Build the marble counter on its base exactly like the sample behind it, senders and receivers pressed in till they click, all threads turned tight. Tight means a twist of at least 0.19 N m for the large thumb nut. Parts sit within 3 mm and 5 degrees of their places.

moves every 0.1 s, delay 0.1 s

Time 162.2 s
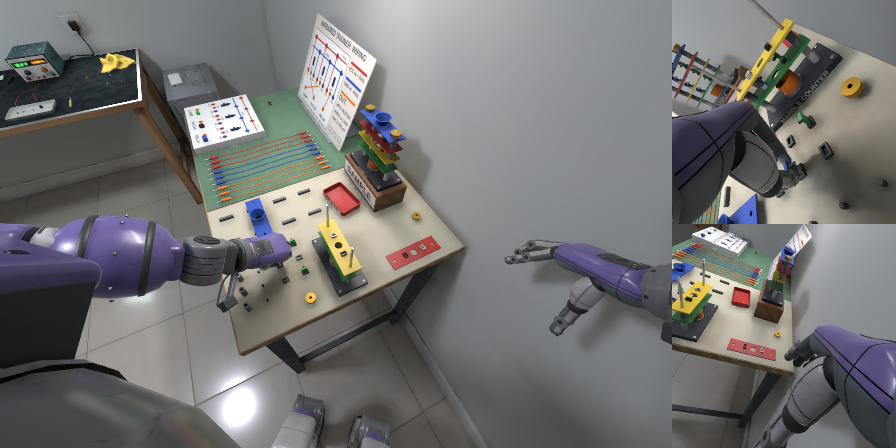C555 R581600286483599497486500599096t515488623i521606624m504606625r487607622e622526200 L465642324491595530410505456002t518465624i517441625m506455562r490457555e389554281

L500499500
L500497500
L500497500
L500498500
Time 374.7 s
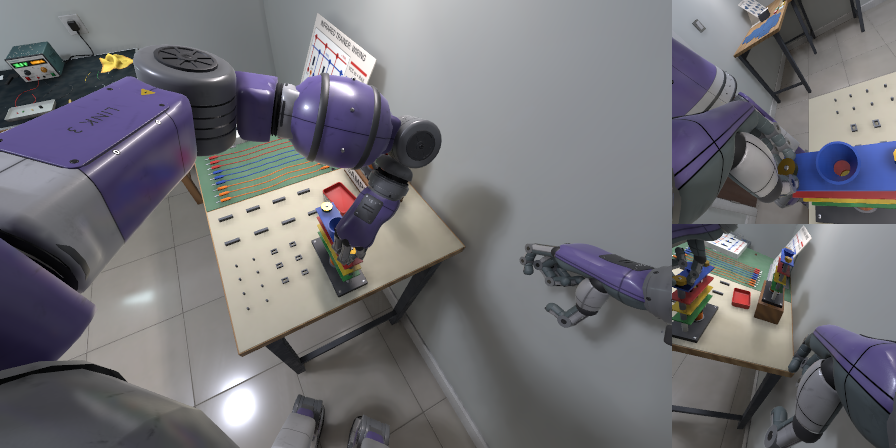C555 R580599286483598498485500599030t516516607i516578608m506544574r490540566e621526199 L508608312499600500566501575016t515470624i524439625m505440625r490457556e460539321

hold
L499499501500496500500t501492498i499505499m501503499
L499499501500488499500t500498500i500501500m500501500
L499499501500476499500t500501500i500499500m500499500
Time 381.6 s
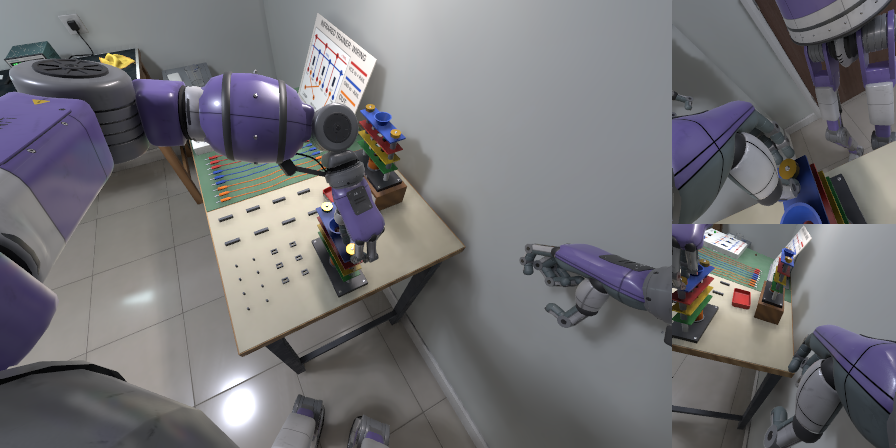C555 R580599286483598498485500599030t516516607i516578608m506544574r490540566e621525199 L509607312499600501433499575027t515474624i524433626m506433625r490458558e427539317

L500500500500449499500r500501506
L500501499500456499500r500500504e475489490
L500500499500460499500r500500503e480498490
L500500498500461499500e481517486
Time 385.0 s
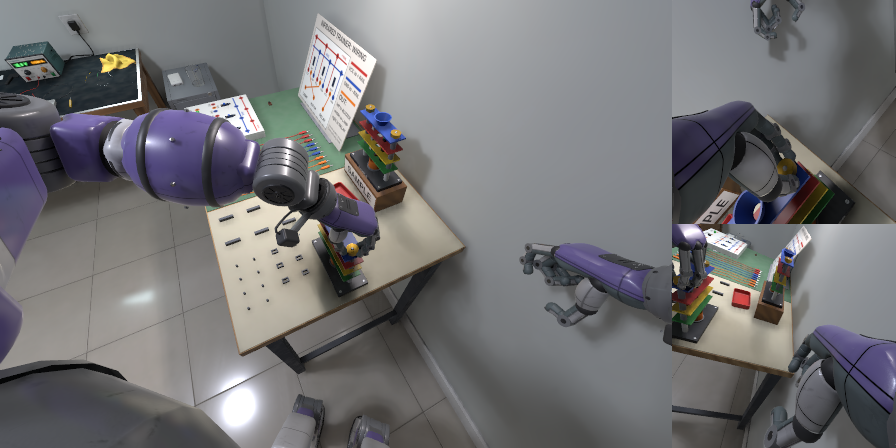C555 R580599286483598498485500599030t516516607i516578608m506544574r490540566e621526199 L508608312500600500400500506016t515470624i524439626m506438625r490460562e413540310

L500500501500543500500r500500497
L500499501500545500500r500499497e525500513
L500499501499549500500
L500499501499554500500r500499497
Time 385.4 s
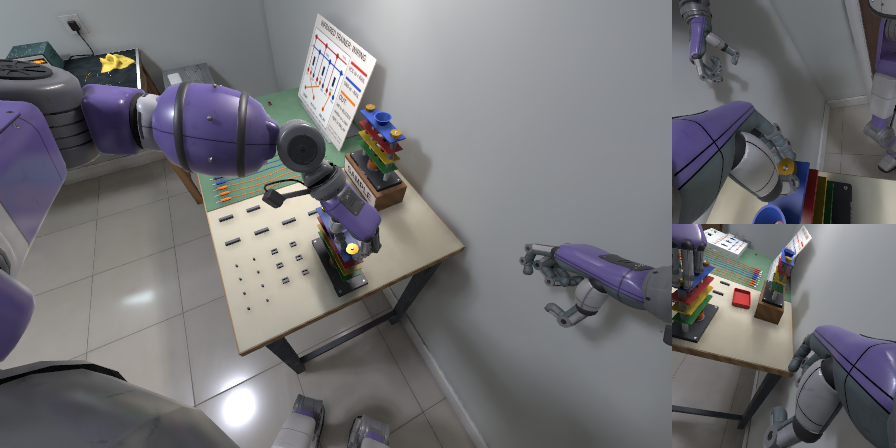C555 R580599286483598498485500599030t516516607i516578608m506544574r490540566e621526199 L508608312500600501423499564016t516469624i524439626m507437625r490459558e423539315

L501499500499557500500e548505515
L501499500500558500500
L501499500501558501500r500499499
L501500500500558501500e552497508
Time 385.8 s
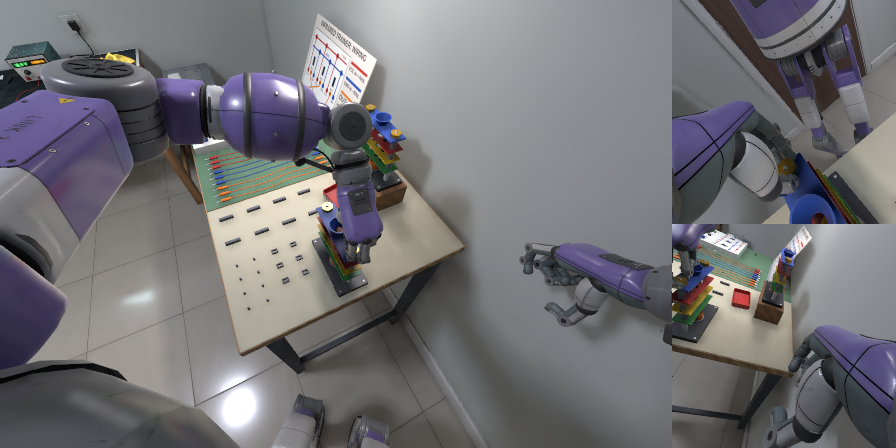C555 R580599286483599498485500599030t516516607i516578608m506544574r490540566e621526199 L508608312501600500482500598016t516470624i524439626m507437625r490458556e437540319

L501499500500559501500
L501499500501557501500
L501499500501543501500e530494500
L501499500500523501500
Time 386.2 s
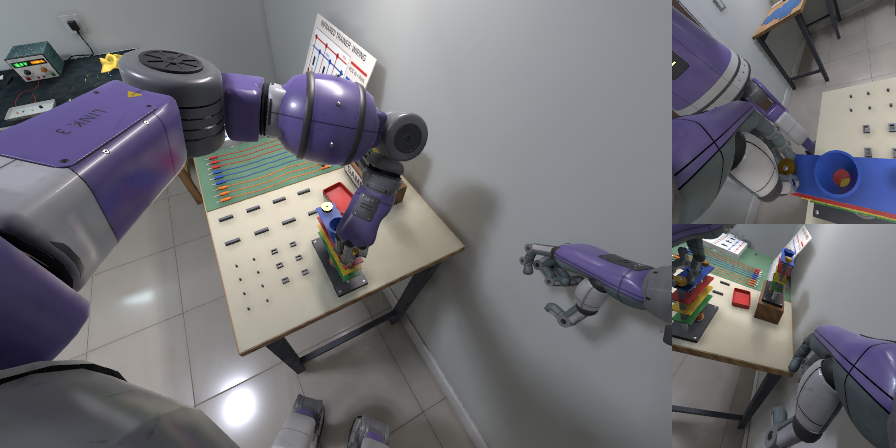C555 R580599286483598498485500599030t516516607i516578608m506544574r490540566e621526199 L508608312501600500562499578016t516470624i524439626m507438625r490457556e458539321

hold
hold
L500499500501498500500t498490497i498506498m499505498r500499500
L500499499501490501500t499495499i499503499m500503499
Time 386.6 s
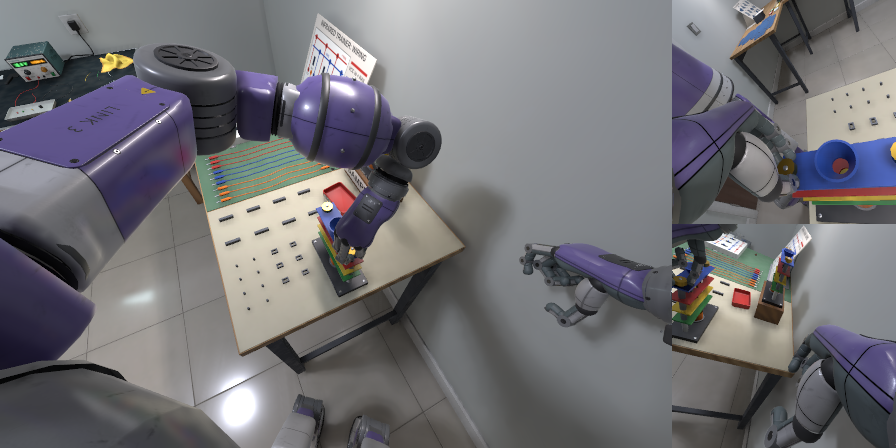C555 R580599286483598498485500599030t516516607i516578608m506544574r490540566e621526199 L508608312500600500566500575016t516470624i524439626m506438625r490457556e460538321

L501499499500480501500t501500500i501500500m501500500r500501500
L501499500500466500500t501501500i501499500m500499500r500501500e479502501
L500499500500455499500t501501500i500498500m500499500
L499499500501447499500t500502500i499498500m500498500
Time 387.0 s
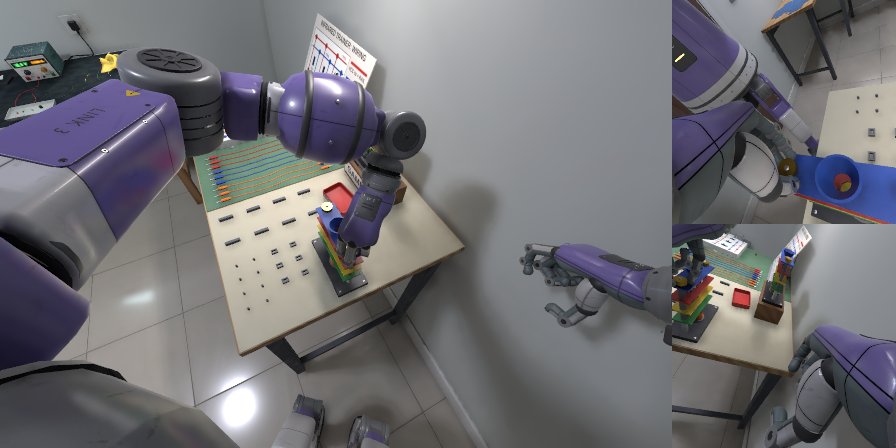C555 R580599286483598498485500599030t516516607i516578608m506544574r490540566e621525199 L508608312500600501527499596020t516472624i525437626m507436626r490458556e451539321

L499500500500444499500t500503500i499497500m500497500e452502494
L499500500500442500500t500503500
L500500500500442499500t500501500i500497500r500500502
L500501500500443499500i500497500r500501505e452495485
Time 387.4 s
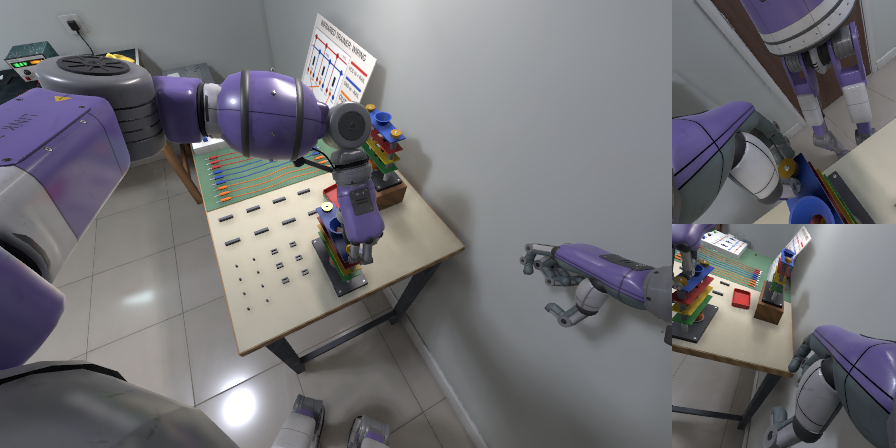C555 R580599286483598498485500599030t516516607i516578608m506544574r490540566e621526199 L509607312499600501449498586026t516475624i524434626m507433626r490458556e432540318

L499501500500444499500r500501505
L499500500500449499500i500499500r500501506
L499500499500455499500t499500500r500501505
L500500498500459499500r500501504
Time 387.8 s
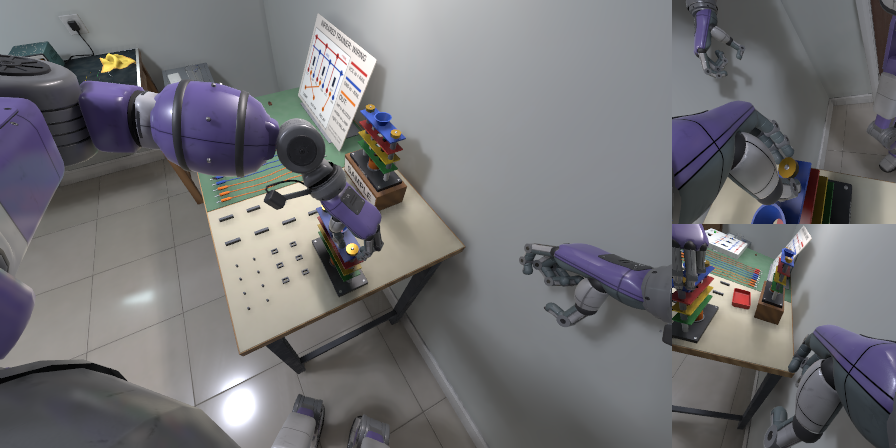C555 R580599286483598498485500599030t516516607i516578608m506544574r490540566e622526199 L508608313499600500405498530027t516474624i524432626m507433626r490459564e417536313

L501500498500461499500e482516487
L501500499500461499500r500500501e484536483
L499501500501456500500e490546482
L499501501501449500500
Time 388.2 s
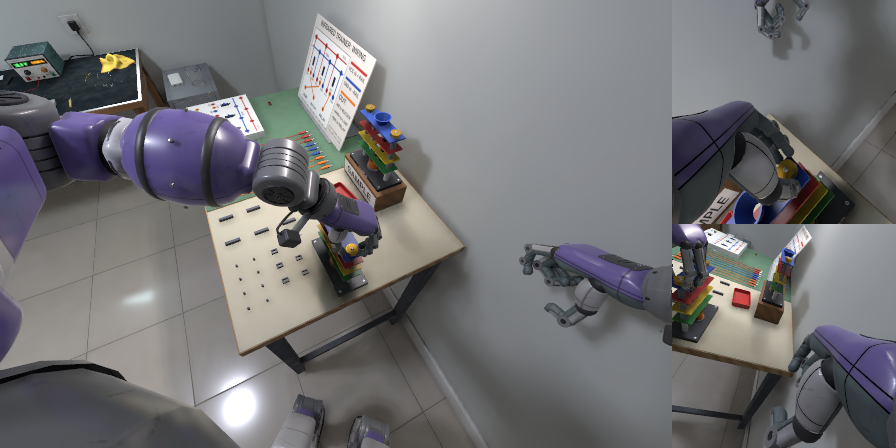C555 R580599286483598498485500599030t516516607i516578608m506544574r490540566e622526199 L508608312499600500403499474027t515474624i524432626m507433626r490460566e411547307

L500500501501443500500
L501499501501441499500
L501499501501450500500
L500500500501472500500
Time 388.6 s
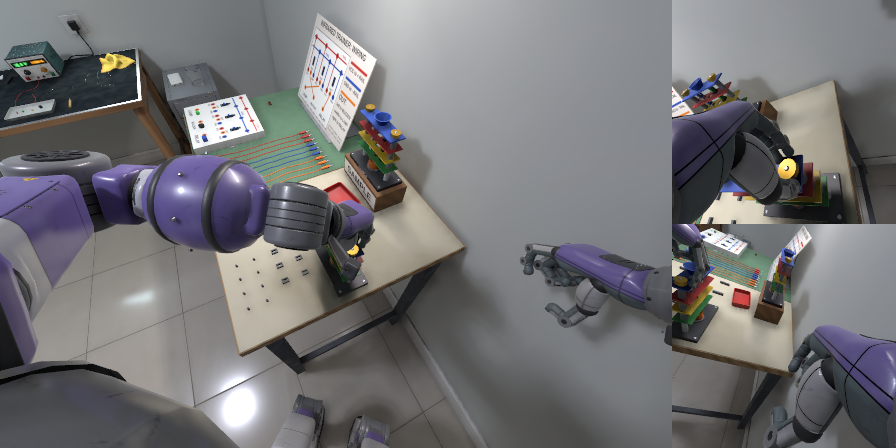C555 R580599286483598498485500599030t516516607i516578608m506544574r490540566e621525199 L509607312501600500443500418027t515474624i524432626m507433626r490460566e417559306

L500501500501490501500
L499501499
hold
hold
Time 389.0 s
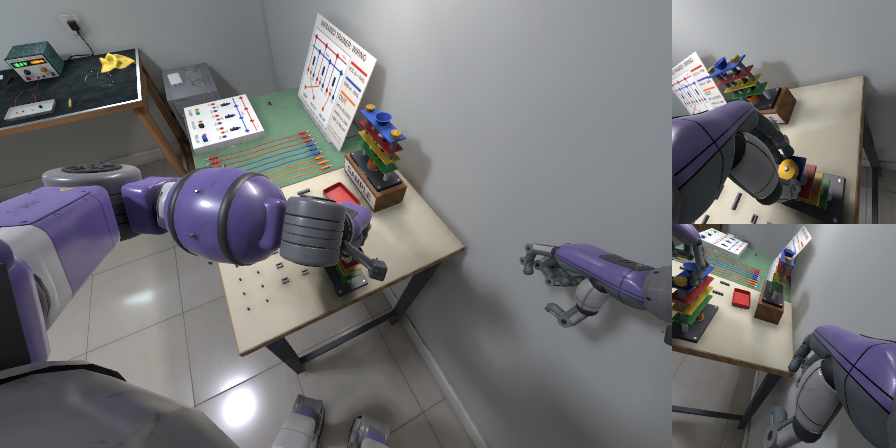C555 R580599286483598498485500599030t516516607i516578608m506544574r490540566e621525199 L509607312500600501457501410027t515474624i524432626m507433626r490460566e424564306

hold
hold
L500501500
hold
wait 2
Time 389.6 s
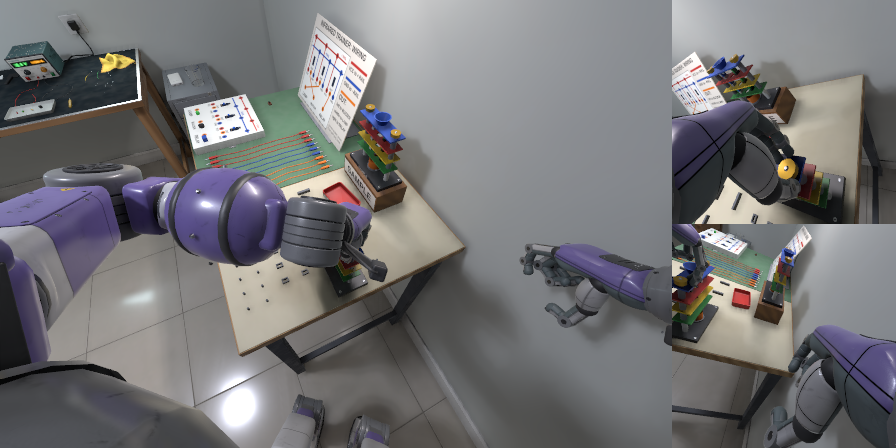C555 R580599286483598498485500599030t516516607i516578608m506544574r490540566e621526199 L509608312500600501457501410027t515474624i524432626m507433626r490460566e424564306

L500500500499502500500t500495500i500506500m500505500
L500501501499505500500i500507500m500506500
L499501501500512500500t500495500i499507500m500506500
L500500500500521500500t500501500i499507500m500501500
L499500500499534500500
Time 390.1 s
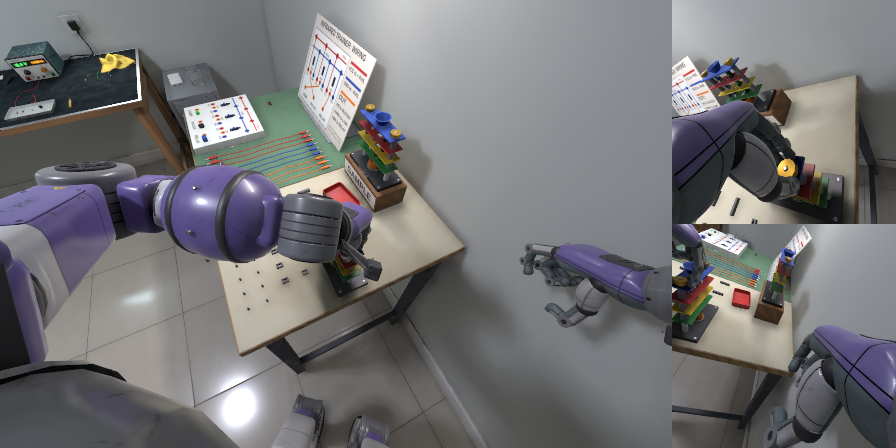C555 R580599286483598498485500599030t516516607i516578608m506544574r490540566e621526199 L509608312500600500449500414019t515472625i524438626m507437626r490460566e421563306

L499501500499545500500t500493498i500504498m499504498e472469498
L499501499499552500500t500486496i499505497m499507497r500500497
L499501499499555500500t500483496i499508497m499508497e491454511
L499501500499550499500t500485496i498509497r500500497e503450517
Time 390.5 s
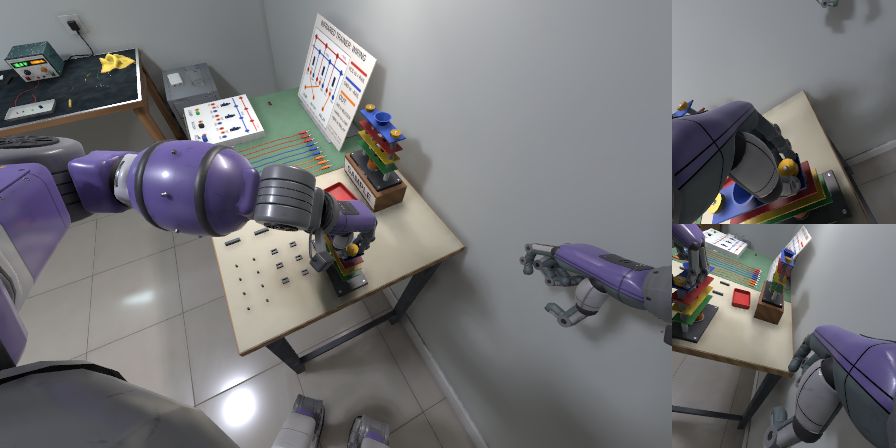C555 R580599286483598498485500599030t516516607i516578608m506544574r490540566e622526199 L509608312499600500406499466017t515471624i524439626m506438625r490460564e412547308

L499500501499542499500r500500497e512458517
L499500502500540499500
L499500502500541500500r500500497
L500500501499543500500
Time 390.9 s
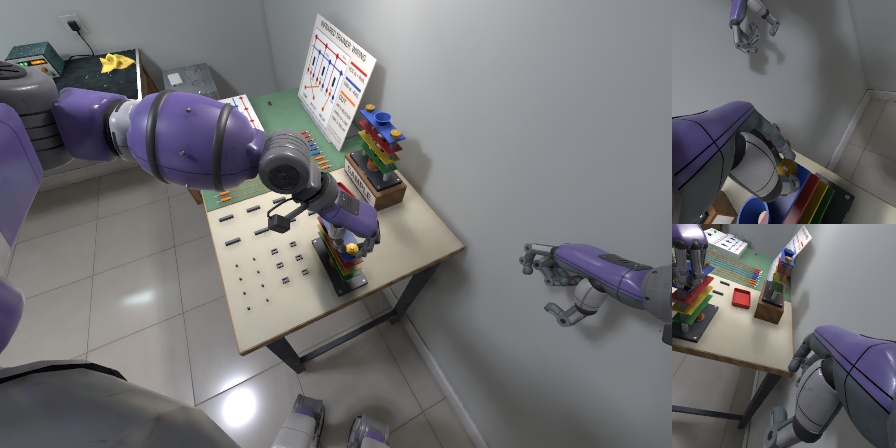C555 R580599286483598498485500599030t516516607i516578608m506544574r490540566e621526199 L508608312500600500404500526016t516470624i524439626m506438625r490460561e417537313

L500500501499546500500r500499497
L500500501499551500500e537507515
L501500501500557500500
L501500501500558500500t499487496r500499498
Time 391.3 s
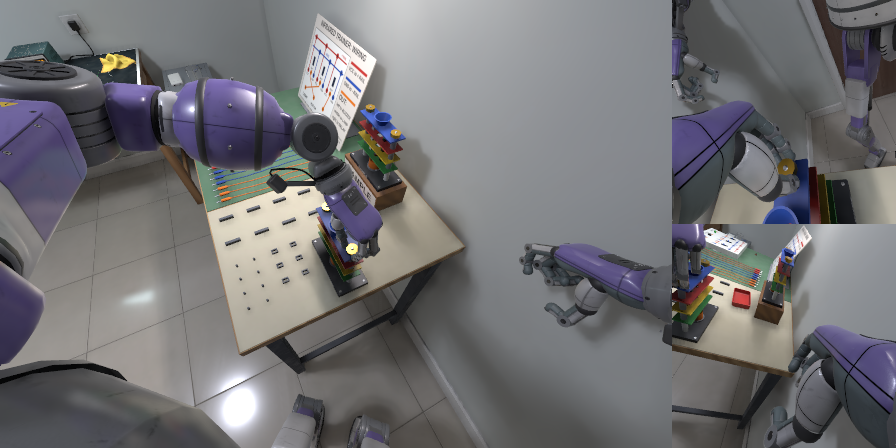C555 R580599286483598498485500599030t516516607i516578608m506544574r490540566e622526199 L508608312500600500442500581016t516470624i524439626m505438626r490459557e432540318

L501500501500557500500e551500511
L501500501500558501500
L501500500500558501500e550494505
L501500500500559501500
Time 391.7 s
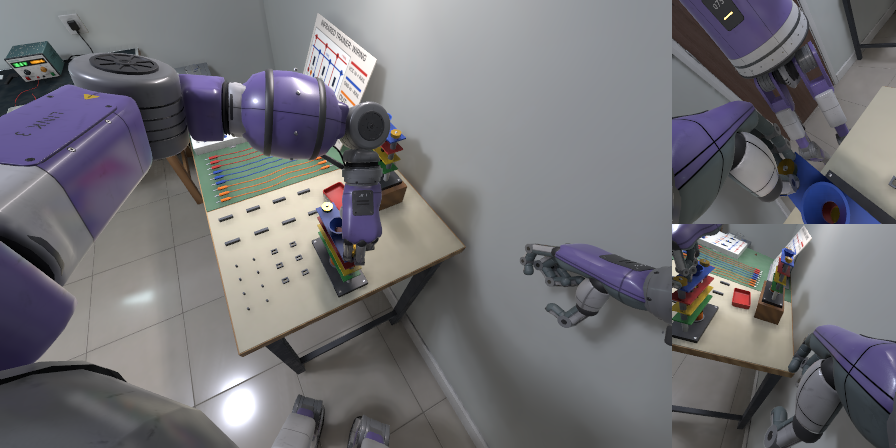C555 R580599286483598498485500599030t516516607i516578608m506544574r490540566e621525199 L508608312500600500518500598016t516470624i524439626m506438626r490458556e451539321

L501500500500548501500
L501499500500526501500
Lt498487496r500499500
hold
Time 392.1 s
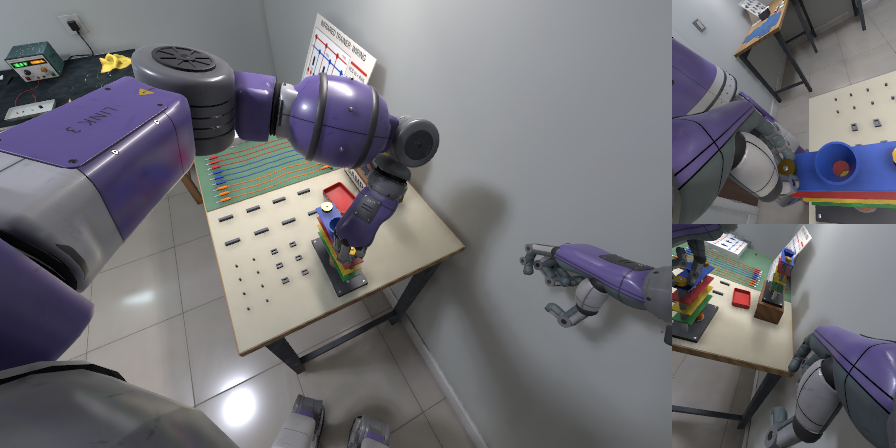C555 R580599286483598498485500599030t516516607i516578608m506544574r490540566e621525199 L508608312500600499566501575016t516470624i524439626m506438626r490458556e460539321

hold
L501500499501490500500t499492498i499505498m500504498
L501500499501479499500t500499500i500501500m500501500e487499500
L501500499501465499500t501501500i500499500m500499500r500501500
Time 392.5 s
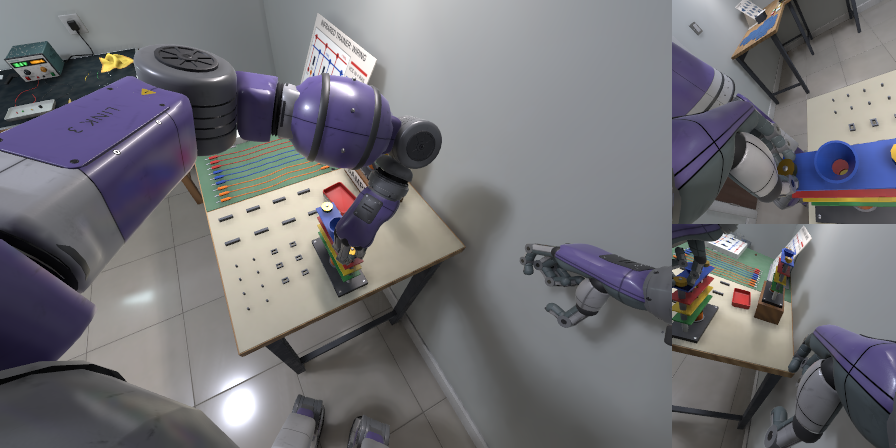C555 R580599286483598498485500599030t516516607i516578608m506544574r490540566e621526199 L508608312499600500560500580017t514470624i524439626m506438626r490457556e457539321

L501500500500455499500t501502500i500498500m500499500
L501500500499447499500i500498500m500499500e458504498
L500500500500442499500t500503500i499498500m500497500
L500500500500442500500t500503500i499494500m500495500r500501503
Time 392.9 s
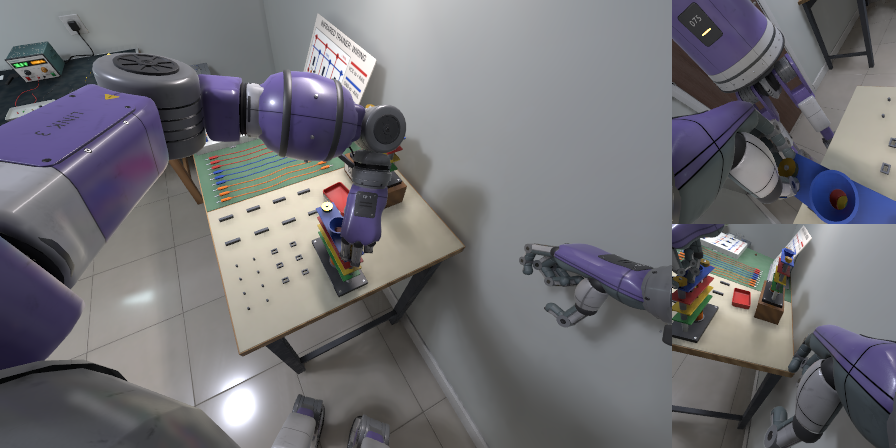C555 R580599286483598498485500599030t516516607i516578608m506544574r490540566e621526199 L509608312500600501498499600022t515473624i524436626m506436626r490458556e442540320

L499500500500440500500t500502500i499493499r500501505e448498487
L499500500500441499500i500497499r500501508
L499500500500443498500m501500499e456489484
L499500500500450498500r500501505
